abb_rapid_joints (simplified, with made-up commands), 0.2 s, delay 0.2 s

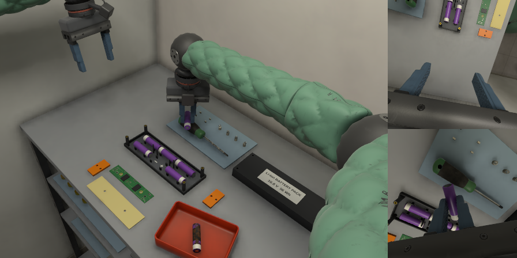R joints 72 27 -85 71 74 -82 36, 936 -136 80, 1 -1 -100, 15 -99 1, 16. L joints 76 26 -76 70 87 -91 -83, 944 109 228, -12 -16 -98, -81 58 0, 74. Torso joints 843. Base. Camera 208 -237 698, 74 8 -67, 14 -99 4
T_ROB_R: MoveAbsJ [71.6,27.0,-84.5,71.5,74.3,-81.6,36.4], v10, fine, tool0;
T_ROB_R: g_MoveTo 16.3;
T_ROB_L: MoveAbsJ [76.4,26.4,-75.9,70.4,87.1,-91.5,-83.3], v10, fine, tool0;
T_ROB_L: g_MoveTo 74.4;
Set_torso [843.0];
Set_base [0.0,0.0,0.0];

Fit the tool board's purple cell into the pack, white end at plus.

T_ROB_R: MoveAbsJ [71.1,29.7,-87.4,83.7,73.7,-81.0,16.6], v300, fine, tool0;
T_ROB_R: g_MoveTo 0.3;
T_ROB_L: MoveAbsJ [76.5,26.4,-75.8,70.4,87.1,-91.5,-83.3], v10, fine, tool0;
